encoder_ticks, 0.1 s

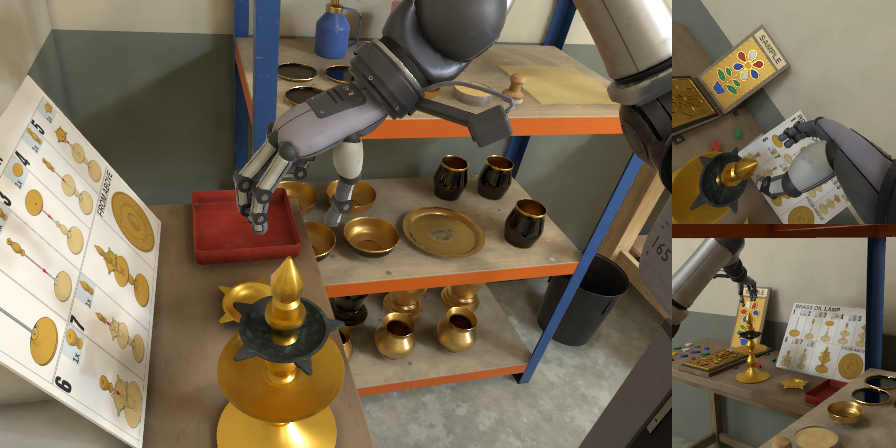R joints 142 23 54 104 -87 -45 64, 527 34 316, 14 4 -99, 95 29 14, 54, tips 13 7 105, 20 73 105, 5 73 105, -9 34 55. Torso joints 768. Base. Camera 549 392 578, -12 -79 -60, -99 7 10
3663,2308,2664,3228,1061,1539,2777,54,13,7,105,20,73,105,5,73,105,-9,34,55,768,0,0,2048

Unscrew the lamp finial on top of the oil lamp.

3633,2247,2662,3153,1135,1471,2792,56,13,5,104,20,73,105,5,74,105,-9,34,55,768,0,0,2048
